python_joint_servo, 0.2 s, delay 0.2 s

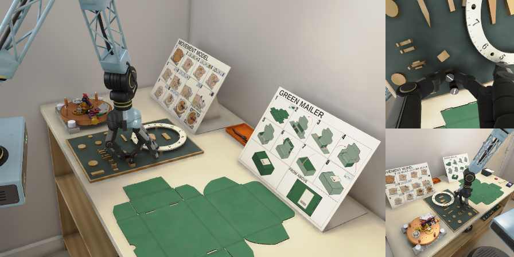R joints -6 28 22 134 -33 21 65, 487 195 41, 5 -1 -100, 99 -14 5, 14, tips 0 -20 176, 30 102 174, 0 18 177, -30 95 176. Torso joints 524. Base. Camera 290 -1028 804, 29 83 -47, 95 -31 5
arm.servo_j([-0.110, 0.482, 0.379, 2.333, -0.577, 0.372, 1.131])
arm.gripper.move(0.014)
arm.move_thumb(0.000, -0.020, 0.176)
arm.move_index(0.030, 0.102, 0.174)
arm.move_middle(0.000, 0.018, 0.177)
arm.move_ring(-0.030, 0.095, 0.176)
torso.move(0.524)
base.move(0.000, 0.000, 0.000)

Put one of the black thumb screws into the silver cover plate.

arm.servo_j([-0.094, 0.467, 0.397, 2.333, -0.560, 0.389, 1.114])
arm.gripper.move(0.000)
arm.move_thumb(0.000, -0.009, 0.172)
arm.move_index(0.030, 0.108, 0.170)
arm.move_middle(0.000, 0.003, 0.172)
arm.move_ring(-0.030, 0.095, 0.177)
